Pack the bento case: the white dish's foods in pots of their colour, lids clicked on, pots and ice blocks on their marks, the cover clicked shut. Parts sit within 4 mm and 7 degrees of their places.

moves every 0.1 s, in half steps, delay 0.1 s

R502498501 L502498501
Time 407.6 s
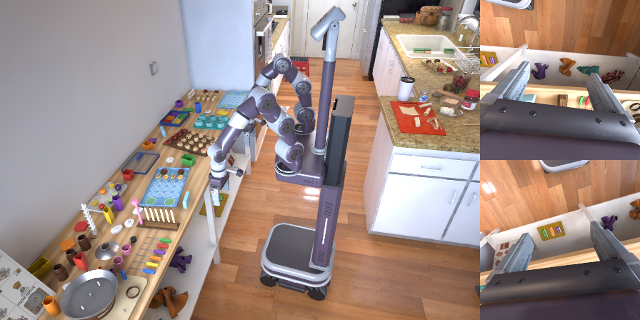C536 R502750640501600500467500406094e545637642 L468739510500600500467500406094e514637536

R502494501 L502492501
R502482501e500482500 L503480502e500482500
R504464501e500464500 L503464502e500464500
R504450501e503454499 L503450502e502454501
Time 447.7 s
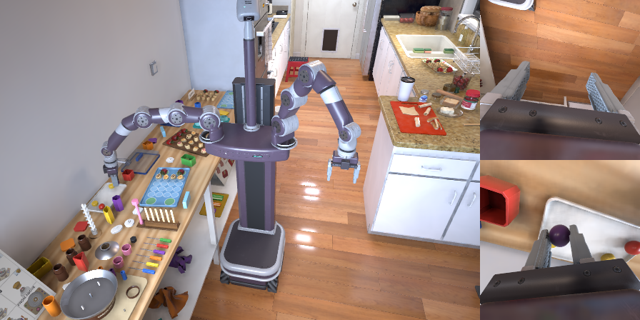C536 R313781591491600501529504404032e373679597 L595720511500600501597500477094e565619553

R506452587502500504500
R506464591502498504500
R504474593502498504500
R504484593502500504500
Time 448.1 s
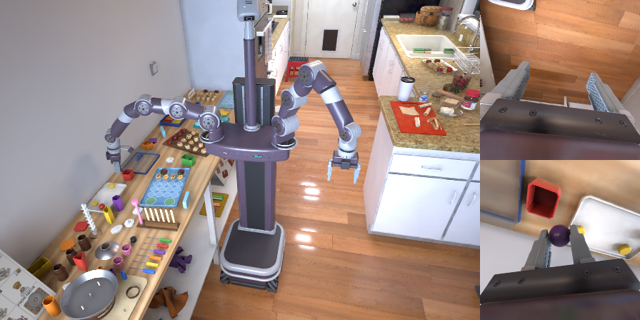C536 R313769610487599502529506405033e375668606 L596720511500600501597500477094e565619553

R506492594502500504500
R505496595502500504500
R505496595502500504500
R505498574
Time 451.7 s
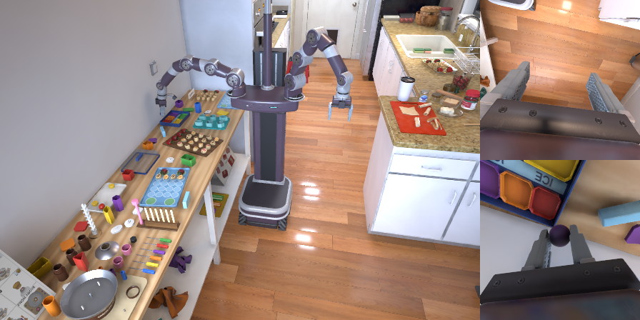C536 R345767775483598504529509405033e408668759 L626720646500600500597500477094e596619688

B433500500
B435500500
B439499500
B442499500
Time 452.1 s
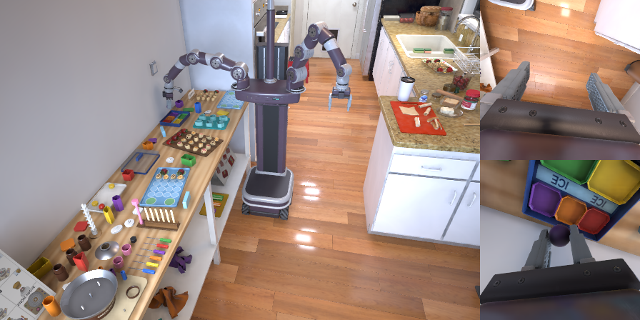C536 R351767804483598504529509405033e415668787 L633720675500600500597500477094e602619717

R501498498 B446500500
B450500500
B454500500
B459500500
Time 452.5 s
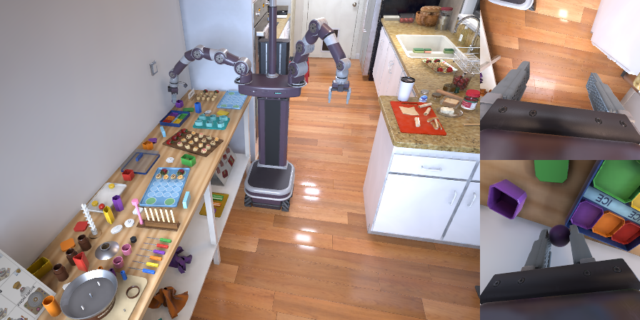C536 R357767827483598504529509405033e420668810 L638720698500600500597500477094e607619740

B464500500
B469500500
B474500500
B480500500
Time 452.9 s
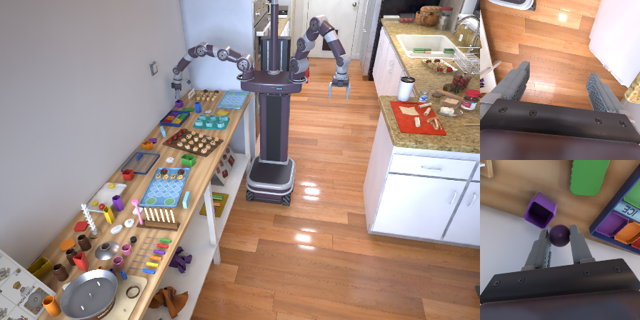C536 R360767841483598504529509405033e424668826 L641720712500600500597500477094e611619755

B485500500
B491500500
hold
hold
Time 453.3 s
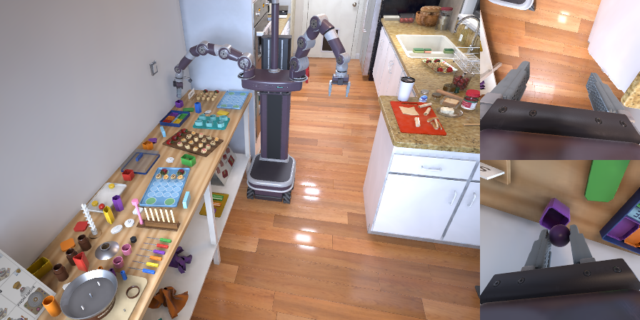C536 R362767849483598504529509405033e425668833 L643720720500600500597500477094e613619762

hold
hold
hold
hold
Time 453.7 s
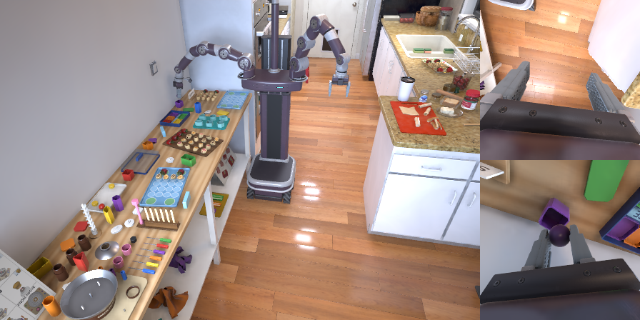C536 R362767849483598504529509405033e425668832 L643721720500600501597500477094e613619762

R493528514
R485556526
R488554521
R496534509
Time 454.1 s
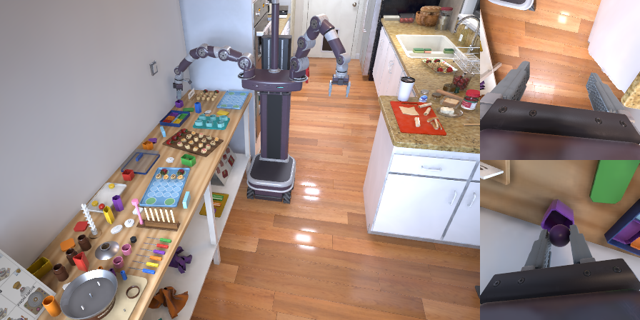C536 R360773851483599504529509405033e424676834 L643721720500600501597500477094e613619762

R501516503
hold
hold
hold
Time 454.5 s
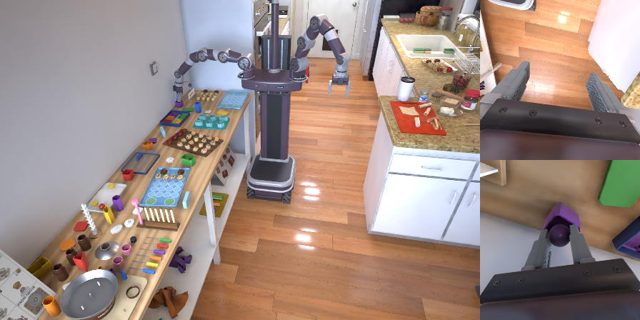C536 R359778853483598504529509405033e423681835 L643720720500600500597500477094e613619762

R501498498500500500513
hold
hold
hold
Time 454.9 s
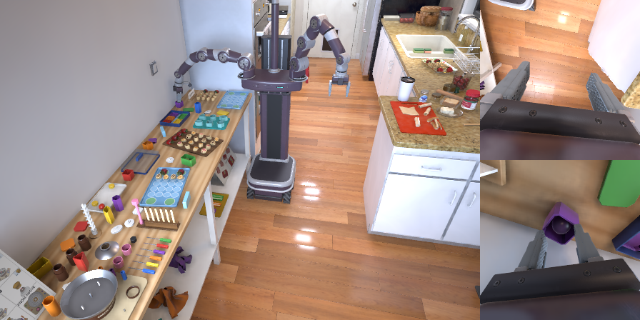C536 R359778853483598504529509405046e423681835 L643720720500600500597500477094e613619762

R504494498498496499500
R504472483499474494500
R506450466500452493500
R510454444500442490500
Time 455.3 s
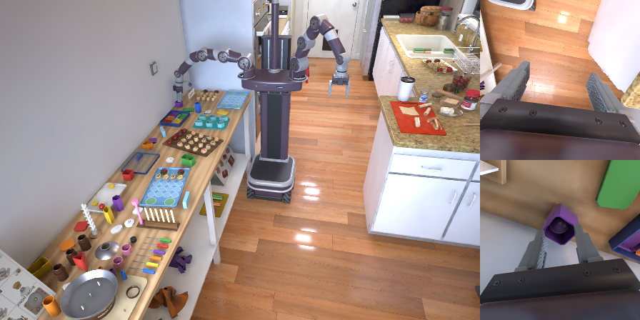C536 R360778852484599503532508406046e423679835 L643720720500600500597500477094e613619762

R512474426501440488500
R511490420502440489500
R509496419502438489500
R513498421502440489500
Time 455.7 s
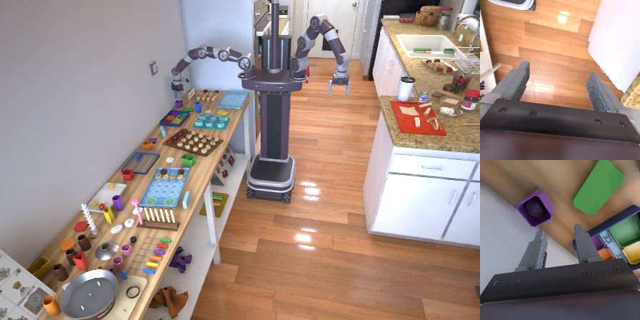C536 R362770837491600498573505432046e423673828 L643721720500600500597500477094e613619762

R514498420504442491500
R513498414505450493500
R511498416503462495500
R508498445502478497500
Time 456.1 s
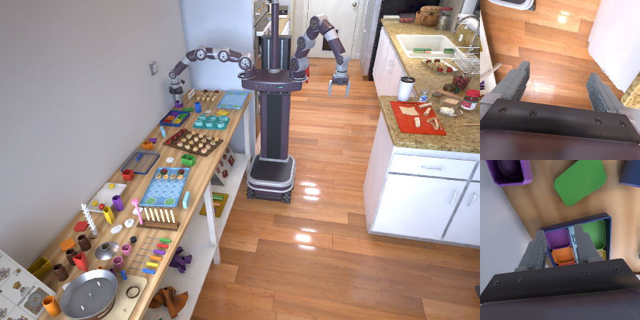C536 R364770820499600499595501468046e422673817 L643720720500600500597500477094e613619762

R504498481
hold
hold
hold
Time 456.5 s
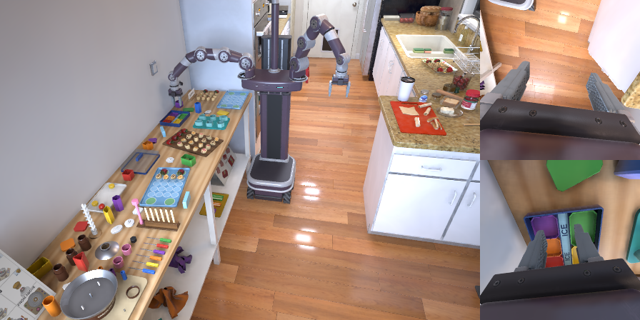C536 R365770813500600500597500478046e422672813 L643721720500600501597500477094e613619762

hold
B501500500
B504500500
B509500500
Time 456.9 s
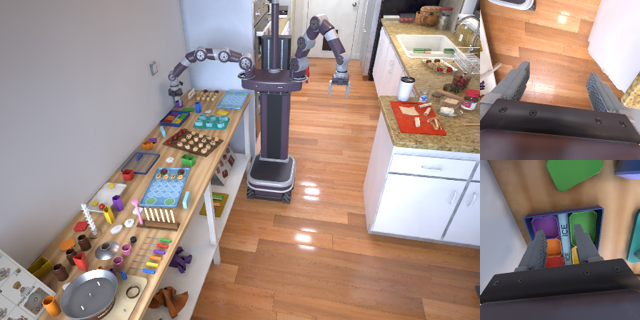C536 R365770813500600500597500477046e422672813 L643720720500600500597500477094e613619762

B514500500
B518500500
B522500500
B527500500
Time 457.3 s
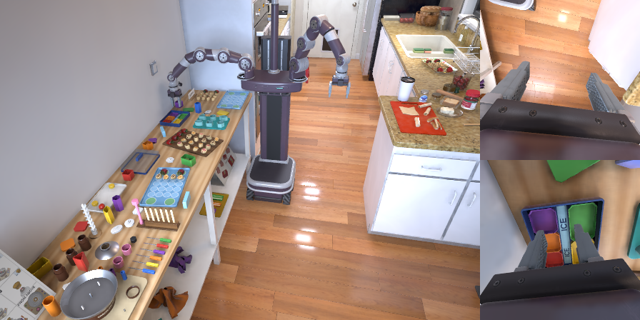C536 R364770809500600500597500477046e420672808 L642720716500600500597500477094e611619757

B532500500
B536500500
B539500500
B544500500
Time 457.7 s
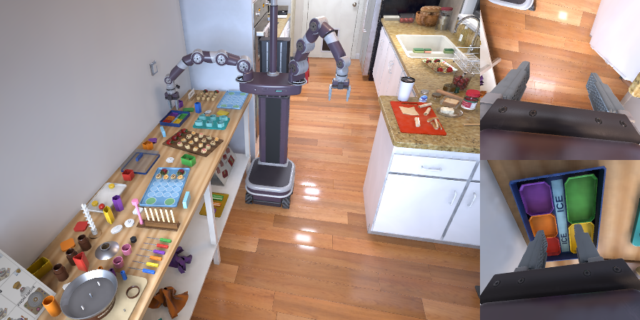C536 R361770797500600500597500477046e417672795 L639720704500600500597500477094e608619744

B548500500
B551501500
B554501500
B558500500
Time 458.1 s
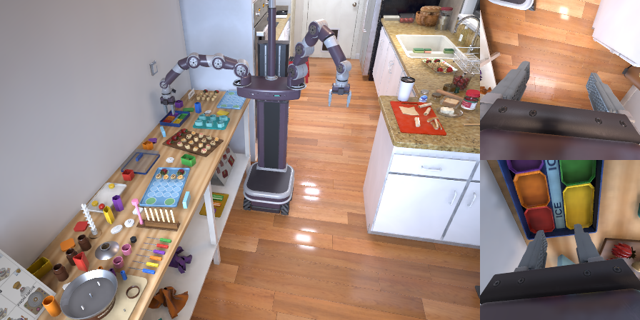C536 R356770775500600500597500477046e413672775 L634720682500600500597500477094e604619724

B560500500
B562500500
B566500500
B569500500
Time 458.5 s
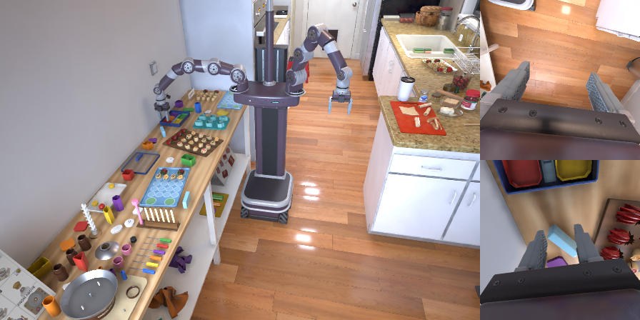C536 R351770750500600500597500477046e407672750 L629720657500600500597500477094e598619699

B570500500
R502498497 B572500500
B574501500
B575501499
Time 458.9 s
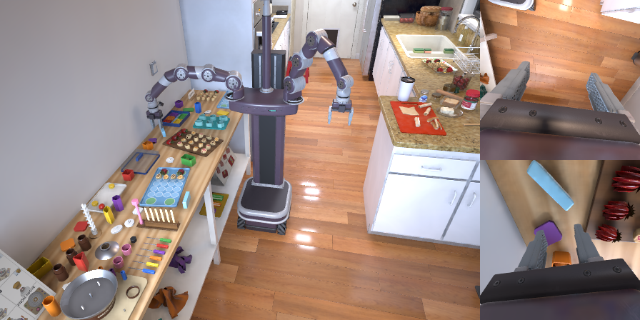C536 R344770721500600500597500477046e401672721 L622721628500600500597500477094e591619670

B574500499
B575500500
B576500500
B576500500
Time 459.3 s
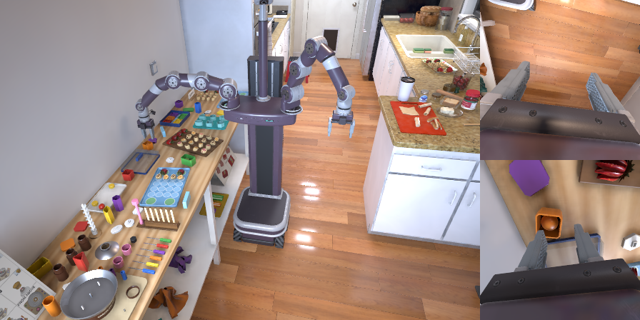C536 R338770693500600500597500477046e393672689 L616721600500600501597500477094e584619638

B577500500
B575501500
B575501500
B573500500
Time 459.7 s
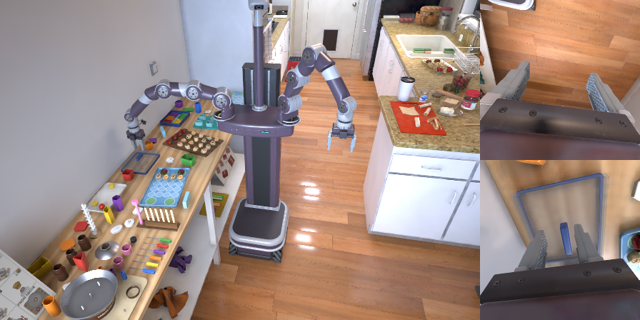C536 R329770657500600500597500477046e386672657 L607720564500600501597500477094e577619606

B572500500
B571500500
B569500500
B566500500
